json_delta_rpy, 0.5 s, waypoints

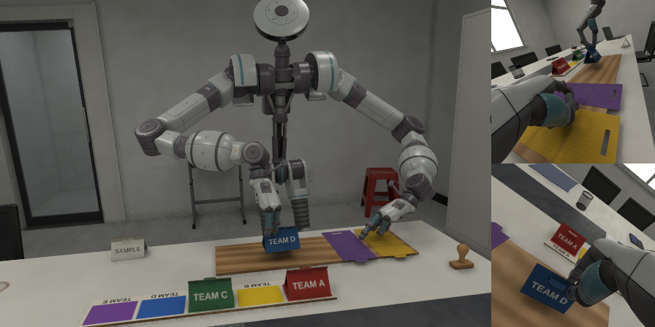R 561 -204 118, -13 1 -99, 99 -1 -13, 0, tips 21 47 153, 30 67 155, 6 68 155. L 515 201 15, -14 -39 -91, -59 77 -24, 0, tips 44 -96 117, 40 -136 149, 7 -50 80. Base. Camera 1549 -427 564, -97 15 -21, 16 99 -6

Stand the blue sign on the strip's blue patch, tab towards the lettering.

{"right": {"position": {"x": 32.0, "y": -200.1, "z": 6.1}, "rotation": {"roll": -0.1, "pitch": 0.1, "yaw": -1.4}, "thumb": {"thumb_x": 0.1, "thumb_y": 3.5, "thumb_z": -1.0}, "index": {"index_x": -0.1, "index_y": -2.0, "index_z": 0.1}, "middle": {"middle_x": 0.1, "middle_y": -0.7, "middle_z": -0.4}}, "left": {"position": {"x": -0.3, "y": 0.1, "z": -0.5}, "rotation": {"roll": 0.0, "pitch": 0.1, "yaw": 0.0}, "thumb": {"thumb_x": 0.0, "thumb_y": 0.1, "thumb_z": 0.0}, "index": {"index_x": -0.1, "index_y": -0.1, "index_z": 0.0}}, "base": {"forward": -0.1, "left": 0.0, "turn_left": 0.0}}
